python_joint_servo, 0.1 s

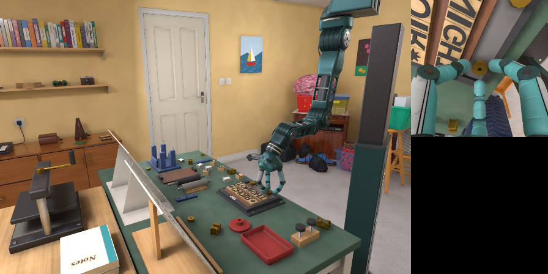R joints -79 7 86 -12 -54 -162, 175 394 47, 0 0 -100, -44 -90 0, 33, tips 0 -25 153, 21 12 153, -21 12 153. Torso joints 840. Base. Camera -231 1276 526, 62 -74 -26, -77 -64 -3
arm.servo_j([-1.378, 0.114, 1.506, -0.204, -0.951, -2.822])
arm.gripper.move(0.033)
arm.move_thumb(0.000, -0.025, 0.153)
arm.move_index(0.021, 0.012, 0.153)
arm.move_middle(-0.021, 0.012, 0.153)
torso.move(0.840)
base.move(0.000, 0.000, 0.000)

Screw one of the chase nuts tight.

arm.servo_j([-1.378, 0.118, 1.469, -0.209, -0.917, -2.814])
arm.gripper.move(0.026)
arm.move_thumb(0.000, -0.020, 0.153)
arm.move_index(0.017, 0.010, 0.153)
arm.move_middle(-0.017, 0.010, 0.153)
base.move(0.000, 0.000, -0.001)
